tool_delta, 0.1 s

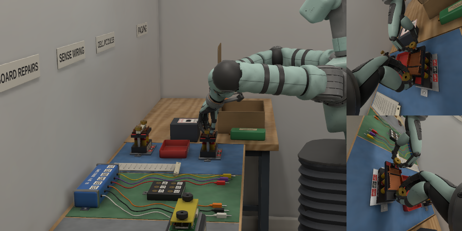R 128 483 2102, 0 100 1, -75 1 -66, 16, tips 13 26 104, 20 55 105, 5 54 104. L 114 483 1996, 0 100 -1, 59 0 -81, 18, tips 14 -25 104, 20 -55 105, 5 -56 105. Base. Camera 588, 0 21 98, 100 2 0

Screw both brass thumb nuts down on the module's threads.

R501500500499501549485t502511497i499493498m500496499 L499500500501501550485t498492498i499506498m500506498 B500500500
